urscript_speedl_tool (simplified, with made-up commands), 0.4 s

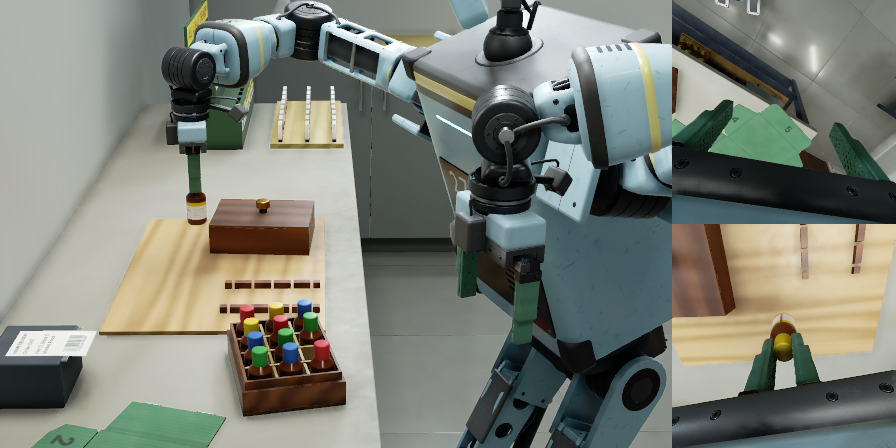R -251 569 1643, 0 100 1, 14 1 -99, 19. L 173 477 960, 0 100 0, 36 0 -93, 110. Base. Camera 761, 0 37 93, 100 0 0

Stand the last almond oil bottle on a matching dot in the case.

right: speedl(in_tool([0.097, 0.223, 0.000, 0.00, 0.00, 0.00]), a=5)
right: rq_move(255)
left: speedl(in_tool([0.000, 0.000, 0.000, 0.00, 0.00, 0.00]), a=5)
left: rq_move(0)
set_base([0.000, 0.000, 0.000])
